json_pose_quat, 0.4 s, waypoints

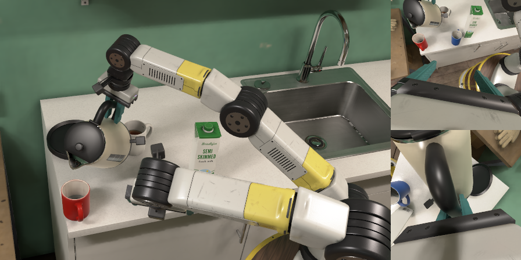R 805 -138 1113, 18 -10 -98, 98 -1 18, 23. L 466 200 1248, 17 -53 -83, -95 -31 0, 110. Camera 151 921 2140, 26 -72 -65, -90 -43 11
{"right": {"position": [0.805, -0.138, 1.113], "rotation": [0.100, 0.711, 0.696, 0.030], "gripper": 0.023}, "left": {"position": [0.466, 0.200, 1.248], "rotation": [0.170, 0.773, -0.564, 0.236], "gripper": 0.110}}

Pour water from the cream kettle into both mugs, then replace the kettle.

{"right": {"position": [0.809, -0.154, 1.105], "rotation": [0.018, 0.778, 0.619, 0.103], "gripper": 0.000}}
